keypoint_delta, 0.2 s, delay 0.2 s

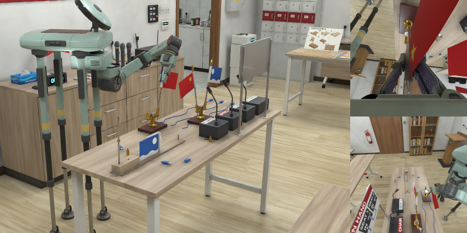R -68 561 2453, -28 79 -54, 92 5 -40, 12. Base. Camera 1625, 0 31 95, 100 -1 0

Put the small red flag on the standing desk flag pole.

R499504499506500499495499503 B500500500
